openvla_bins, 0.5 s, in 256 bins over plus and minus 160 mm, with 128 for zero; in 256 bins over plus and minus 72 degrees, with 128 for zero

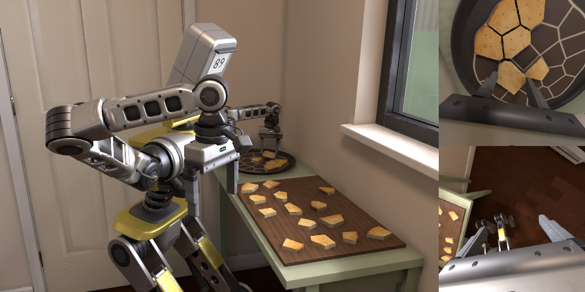R -11 103 769, 2 95 31, -61 25 -75, 110. L 238 26 1880, -4 95 30, -100 -5 3, 59. Base. Camera 650, -2 -95 -31

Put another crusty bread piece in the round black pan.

128 128 128 128 128 128 255 129 139 131 129 128 129 132 128 128 128
